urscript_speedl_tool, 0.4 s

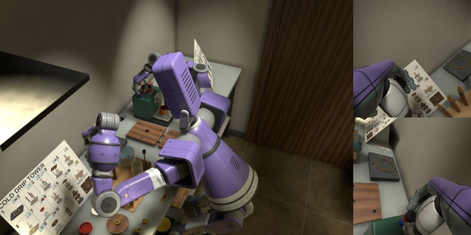R -209 1096 1586, 0 100 0, -90 0 -43, 24, tips 15 27 124, 24 66 125, 7 66 125, -10 40 65. L -326 929 932, 0 100 0, 85 0 -52, 43, tips 15 -18 124, 24 -75 126, 6 -76 125, -10 -40 66. Base. Camera 1313, 0 64 77, 100 -1 0

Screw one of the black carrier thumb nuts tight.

speedl(in_tool([0.002, 0.002, 0.000, -0.01, 0.01, -0.86]), a=5) # right
rq_move(191) # right
set_thumb([0.000, 0.000, 0.000]) # right
set_index([0.000, 0.000, 0.000]) # right
set_middle([0.000, 0.000, 0.000]) # right
set_ring([0.000, 0.000, 0.000]) # right
speedl(in_tool([0.000, 0.000, 0.000, 0.00, 0.00, 0.00]), a=5) # left
rq_move(143) # left
set_thumb([0.000, 0.000, 0.000]) # left
set_index([0.000, 0.000, 0.000]) # left
set_middle([0.000, 0.000, 0.000]) # left
set_ring([0.000, 0.000, 0.000]) # left
set_base([0.000, 0.000, 0.000])
